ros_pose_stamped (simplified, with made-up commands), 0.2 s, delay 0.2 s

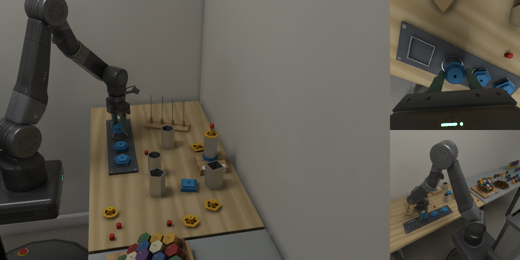R 401 246 866, 0 -1 -100, 51 -86 1, 52. Base. Camera 391 -1177 1672, 20 84 -50, 98 -21 4
pose: {position: {x: 0.4006, y: 0.2455, z: 0.8655}, orientation: {x: 0.964, y: 0.265, z: -0.003, w: 0.005}}
gripper: {position: 0.0516}
base: {forward: 0.0000, left: 0.0000, turn_left: 0.000}

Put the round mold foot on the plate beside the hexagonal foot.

pose: {position: {x: 0.4014, y: 0.2537, z: 0.8514}, orientation: {x: 0.964, y: 0.265, z: -0.002, w: 0.002}}
gripper: {position: 0.0484}
